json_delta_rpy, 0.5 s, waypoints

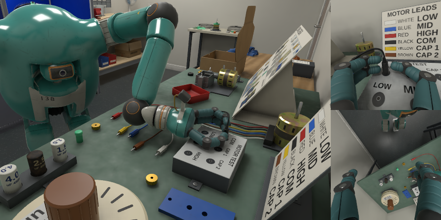R 355 -110 333, 0 0 -100, 0 100 0, 126, tips 0 -75 146, 12 74 147, -12 74 147. L 728 271 61, 76 65 -4, 64 -75 -15, 18, tips 0 18 129, 12 -17 131, -12 -18 130. Base. Camera 1033 -115 338, -75 50 -44, 53 84 5

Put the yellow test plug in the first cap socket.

{"right": {"position": {"x": 0.0, "y": 0.0, "z": -0.1}}, "left": {"position": {"x": -84.8, "y": -70.7, "z": 26.0}, "rotation": {"roll": -31.0, "pitch": -3.4, "yaw": 6.0}, "grip": 0.14, "thumb": {"thumb_x": 0.0, "thumb_y": -0.1, "thumb_z": 0.0}, "index": {"index_x": 0.0, "index_y": 0.2, "index_z": 0.1}, "middle": {"middle_x": 0.0, "middle_y": 0.3, "middle_z": -0.1}}}
